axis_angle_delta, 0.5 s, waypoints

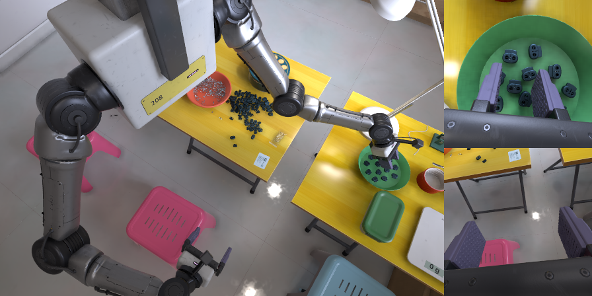R 418 -197 738, -22 85 -47, 97 25 0, 94. L 656 491 600, 66 6 -74, 9 -100 0, 40. Base. Camera 495 -209 1525, -31 28 -91, 69 72 -2

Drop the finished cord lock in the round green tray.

left position: -1.9 -0.2 5.8; rotation: -0.13 -0.16 0.98 0.3; gripper: 7.0
base: 0.0 0.0 0.0
